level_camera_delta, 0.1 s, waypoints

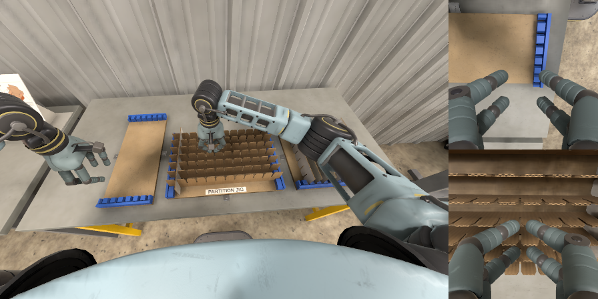R -44 480 324, -1 100 0, -100 -1 -9, 6, tips 19 -12 130, 19 11 130, -19 11 130, -19 -11 130. L -373 413 191, 0 100 0, 9 0 -100, 34, tips 19 25 131, 19 -25 131, -19 -25 131, -19 25 131. Base. Head -4 57. Camera 594, 0 84 54, 100 0 0

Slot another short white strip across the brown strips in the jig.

R568501505499500499494t500500500i500499500m500499500r500501500 L500500500500501500500t500500500i500500500m500500500r500500500 B500500500 E496500
